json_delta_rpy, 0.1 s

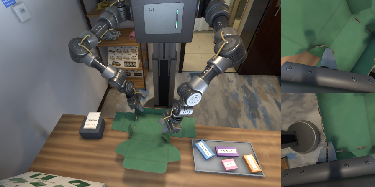R 461 -111 49, 0 34 -94, 100 0 0, 3. L 610 39 68, 7 -38 -92, -92 -39 9, 0. Base. Camera 1038 55 817, -67 -18 -72, -16 98 -10

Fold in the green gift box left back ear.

{"right": {"grip": 0.00}, "left": {"position": {"x": -9.5, "y": 6.3, "z": 10.1}, "rotation": {"roll": 2.6, "pitch": -0.4, "yaw": -5.3}, "grip": 0.36}}
